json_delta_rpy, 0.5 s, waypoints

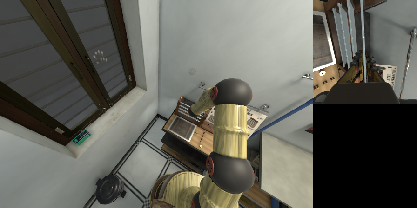R 726 -26 245, 66 -24 -71, 66 -25 71, 8. Base. Camera 56 209 1055, 62 14 -77, 22 -97 0

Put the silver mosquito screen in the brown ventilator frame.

{"arm": {"position": {"x": -0.7, "y": 0.0, "z": 0.5}, "rotation": {"roll": 0.1, "pitch": 0.0, "yaw": 0.1}, "grip": 0.15}, "base": {"forward": 0.1, "left": 0.1, "turn_left": 0.0}}
